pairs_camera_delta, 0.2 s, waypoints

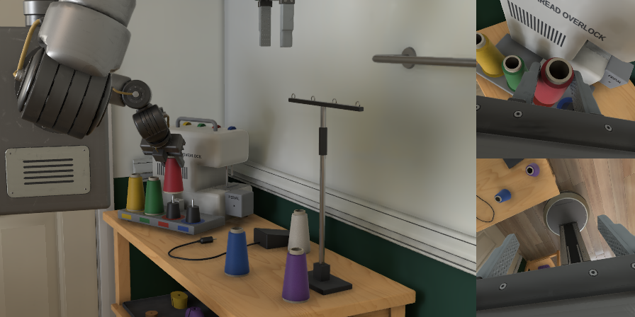R 68 -217 1293, 0 99 17, 27 16 -95, 110. L -186 11 2015, 21 51 83, 96 5 -27, 42. Base. Camera 544, 0 -99 -17

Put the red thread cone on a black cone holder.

R: position x=+0 y=+0 z=+0 | L: position x=-1 y=+19 z=+3 rotation rx=+0.0 ry=+0.0 rz=+0.1 grip=-3
